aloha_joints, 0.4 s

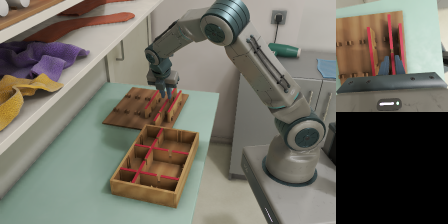R joints 5 34 -47 105 6 43 66, 399 -391 945, -16 -33 -93, -91 42 0, 15. Torso joints 477. Base. Camera 524 726 1561, -10 -84 -53, -99 12 -1
[0.091, 0.592, -0.820, 1.825, 0.101, 0.757, 1.147, 0.14, 0.477, 0.000, 0.000, 0.000]

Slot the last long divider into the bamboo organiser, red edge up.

[0.131, 0.655, -0.770, 1.858, 0.146, 0.668, 1.135, 0.14, 0.477, 0.000, 0.000, 0.000]
